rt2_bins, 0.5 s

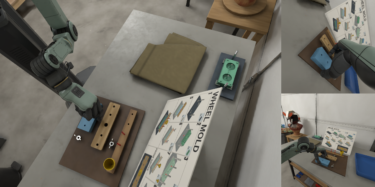R -14 -452 35, -33 -26 -91, 62 -78 0, 45, tips 20 12 149, 19 100 150, 8 53 89, -13 49 80. Base. Camera 120 -783 714, 13 39 -91, 85 -52 -10

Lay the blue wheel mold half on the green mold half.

0 127 128 127 127 129 128 175 128 133 128 128 124 128 128 128 128 128 128 128 128 128 128
